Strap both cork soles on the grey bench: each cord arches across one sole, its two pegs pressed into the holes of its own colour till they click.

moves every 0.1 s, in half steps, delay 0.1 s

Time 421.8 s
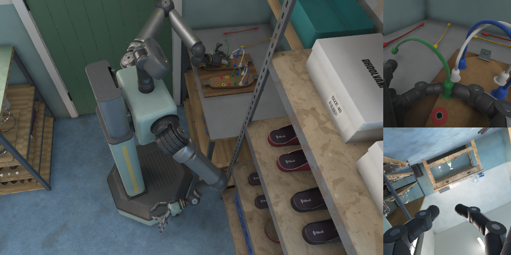C557 R462918377406506467530470409022t500479645i523603629m500519647r477603629e544838394 L565815579576536553557502418009t500515630i523422645m500489632r477415642e476746593

Lt500506499i500490495m500493499r500493495
Li500486492
Lt500502500i500486492m500497500r500488491
Lt500499500i500487491r500489492
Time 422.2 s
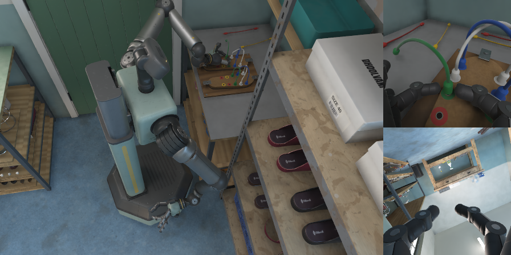C557 R462918377406506467530470409022t500479645i523603629m500519647r477603629e544838394 L565815579576536553557501418020t500520629i523410639m500483631r477412641e476746593

L504492502i500489492m500501500
L508486506t500496500i500491493m500502500r500489491
L506486506t500495500m500505499
Lm500505500
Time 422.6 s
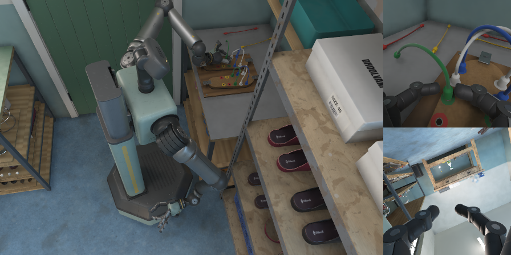C557 R462918377406506467530470409022t500479645i523603629m500519647r477603629e544838394 L567813580576536553557502418015t500517629i523398630m500484631r477402633e475745594

Lt500496500m500505500
Lt500497500m500505500
Lt500502500m500505500
Lt500494495i500502501m500512492r500499499
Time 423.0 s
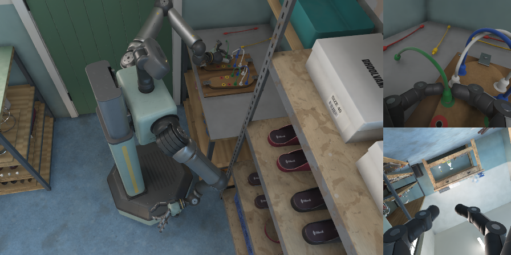C557 R462918377406506467530470409022t500479645i523603629m500519647r477603629e544838394 L567813580576536553557502418008t500515629i523397629m500489631r477400631e475745594

Lt500486490i500504504m500523482r500502502
Lt500478483i500506505m500530471r500505504
L498500498t500478485i500506505m500530473r500507505
Lt500478484i500506505m500531471r500507505
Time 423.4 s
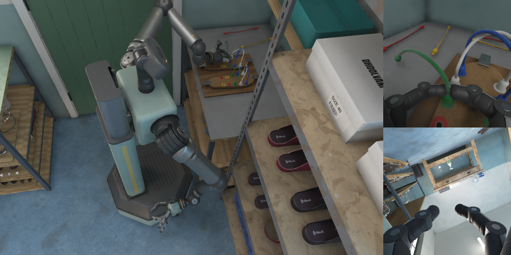C557 R462918377406506467530470409022t500479645i523603629m500519647r477603629e544838394 L567812580576536553557501418001t500511626i523403634m500493628r477404635e474745594

Lt500479485i500506505m500531472r500507505
Li500507505m500532472r500507504
Lt500479485m500532471r500507504
Lm500533471r500506504
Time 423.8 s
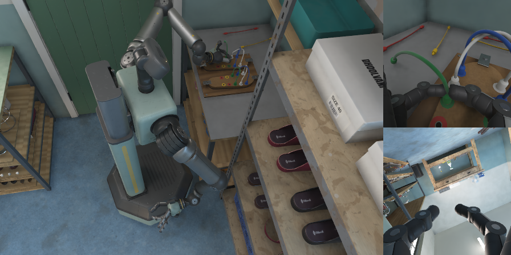C557 R462918377406506467530470409022t500479645i523603629m500519647r477603629e544838394 L567812580576536553557501418000t500510626i523410639m500493628r477413641e475745594

Li500503502m500533470r500507504
Lt500479484i500503502
Lt500478484r500502501
L498506500r500501500
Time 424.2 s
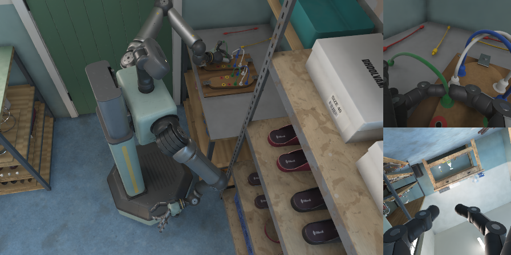C557 R462918377406506467530470409022t500479645i523603629m500519647r477603629e544838394 L567812580576536553557501418000t500510626i523413641m500493628r477419644e474745594

L500510500
L500518498
L500524498r500503501
L498528500
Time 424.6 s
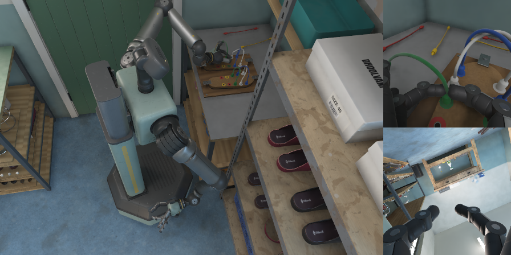C557 R462918377406507467530470409022t500479645i523603629m500519647r477603629e544838394 L567813580577536554557501418000t500510626i523414642m500493628r477420644e475746594

L498530500
hold
hold
hold
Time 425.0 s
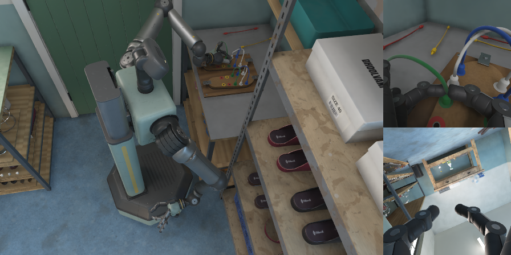C557 R462918377406507467530471409022t500479645i523603629m500519647r477603629e544838394 L568814580577535554557501418000t500509626i523414642m500492628r477422645e475746594

hold
L496514500m500533471
L494502500t500484490i500496497m500527480r500495498
L496500500t500496498i500489492m500510494r500486492
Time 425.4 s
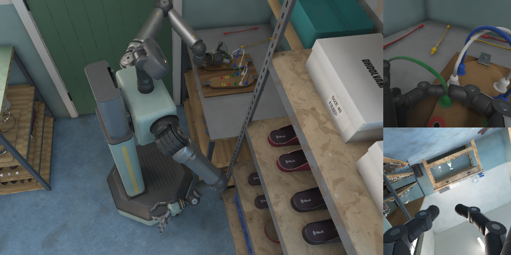C557 R462918377406506467530470409022t500479645i523603629m500519647r477603629e544838394 L568814580576536553557501418000t500510626i523414642m500493628r477422645e475746594

L496498500t500502502i500489492m500498501r500482489
L488484495498500502500t500507502i500489492m500492502r500483489
L480464493496502508500t500511503i500491493m500488502r500486490e476470499
L474444493487506523500t500511501m500489501
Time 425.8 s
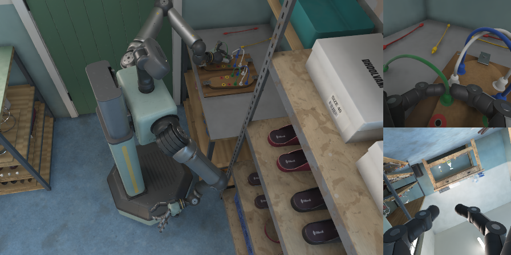C557 R463918377406506467530470409022t500479645i523603629m500519647r477603629e544838394 L566810579576540552556502417011t500515628i523401632m500487630r477401633e473743594

L470432495478510539500t500506501m500495501
L472432499472514545500t500501500m500499500
L478438501468516547500m500501500
L484444503466518549500e470470493
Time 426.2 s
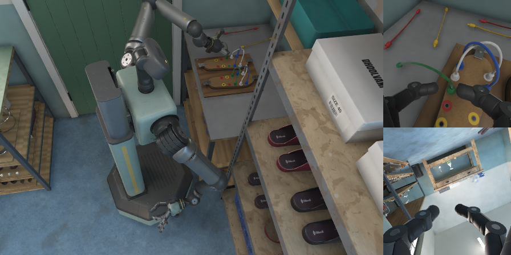C557 R462918377406506467530470409022t500479645i523603629m500519647r477603629e544838394 L560797579562570535548502412022t500520629i523398630m500481631r477398629e457736595

L486448503468518545500e493454478
L488454503472516539500e507456474
L492460504475514531500e517462475
L494474502481510521500e517470479
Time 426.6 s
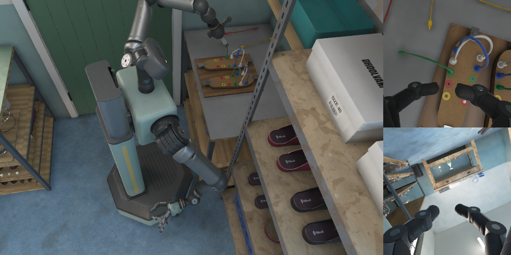C557 R462918377406506467530470409022t500479645i523603629m500519647r477603629e544838394 L558788580542590512537495407021t500520629i523398630m500482631r477398629e457727591

L496482502489506514500e513476483
L496490500496504508500
L498496498498502502500
L498500500
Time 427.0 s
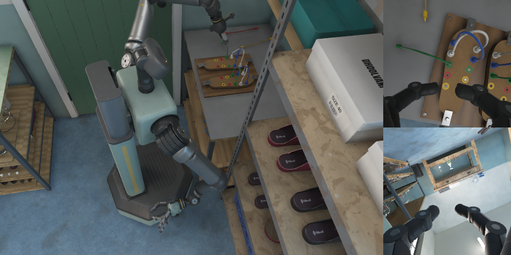C557 R462918377406506467530470409022t500479645i523603629m500519647r477603629e544838394 L557786580536593506534492406021t500520629i523398630m500482631r477398629e459724588

hold
hold
hold
L498500498
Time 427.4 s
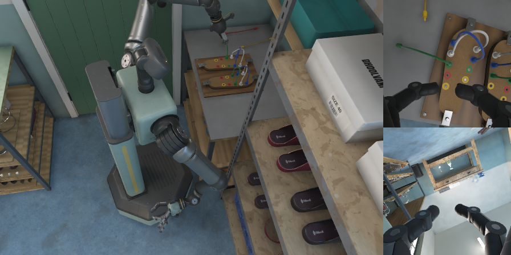C557 R462918377406506467530470409022t500479645i523603629m500519647r477603629e544838394 L557786580536593505534492406021t500520629i523398630m500482631r477398629e459724588

hold
hold
hold
hold
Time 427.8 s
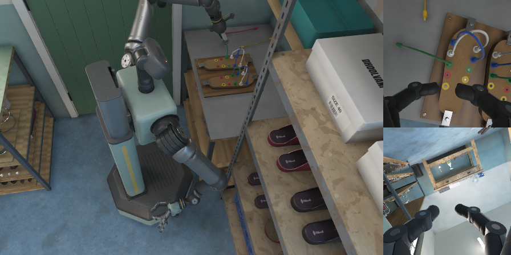C557 R462918377406506467530470409022t500479645i523603629m500519647r477603629e544838394 L557786580536593505534492406021t500520629i523398630m500482631r477398629e459724588

hold
Lt500502502m500498502
Lt500513511m500487511
Lt500531518m500466518
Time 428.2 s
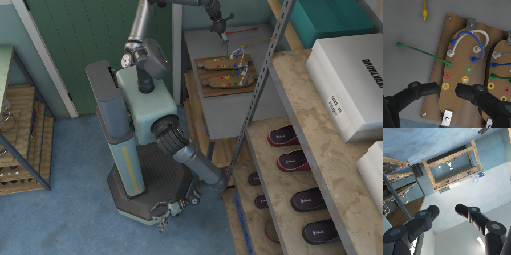C557 R462918377406506467530470409022t500479645i523603629m500519647r477603629e544838394 L557786580536593505534492406025t500522632i523398630m500479634r477398629e459724588

Lt500546515m500456514
Lt500545507m500461506
Lm500473499
Lt500517497
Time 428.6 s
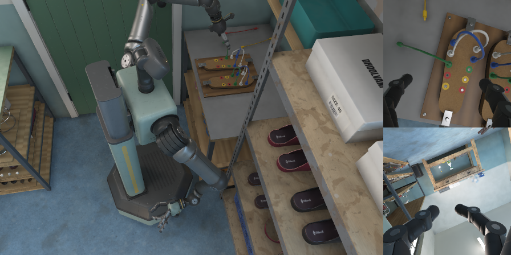C557 R462918377406506467530470409022t500479645i523603629m500519647r477603629e544838394 L557786580536593505534492406119t500569647i523398630m500433648r477398629e458724588

hold
hold
L498498502496486500500t500498500m500503500
L500496508490470498500t500494500m500507500
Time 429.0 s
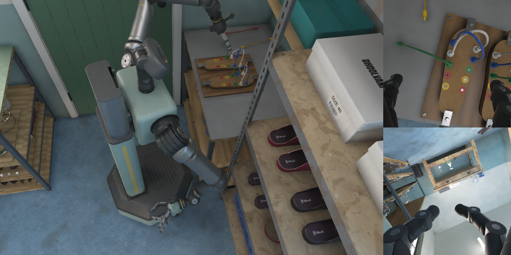C557 R462918377406506467530470409022t500479645i523603629m500519647r477603629e544838394 L557786580536593506538491408126t500574645i523398630m500427647r477398629e459724588

L501494512482454497500t500491500m500510500
L501492518476442497500t500490499m500510499e502490492
L501492520474434497500t500491499m500510499e502488490
L499490520476434497500t500492499m500510499e506496496
